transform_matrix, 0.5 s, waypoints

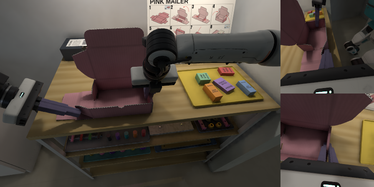R 483 -91 35, 34 -1 -94, -2 -100 0, 9. L 431 172 39, 1 -79 -62, -100 1 -4, 0. Head -8 48. Camera 148 -11 423, 66 -9 -74, -14 -99 0
right matrix: 0.941 -0.021 0.339 0.483 -0.020 -1.000 -0.006 -0.091 0.339 -0.001 -0.941 0.035; gripper: 0.009
left matrix: -0.040 -0.999 0.013 0.431 -0.616 0.014 -0.787 0.172 0.787 -0.040 -0.616 0.039; gripper: 0.000
head: -0.139 0.840

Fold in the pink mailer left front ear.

right matrix: 0.941 -0.011 0.339 0.483 -0.009 -1.000 -0.005 -0.090 0.339 0.002 -0.941 0.035; gripper: 0.000
left matrix: -0.028 -1.000 0.007 0.455 -0.617 0.011 -0.787 0.101 0.786 -0.026 -0.617 0.040
head: -0.139 0.839
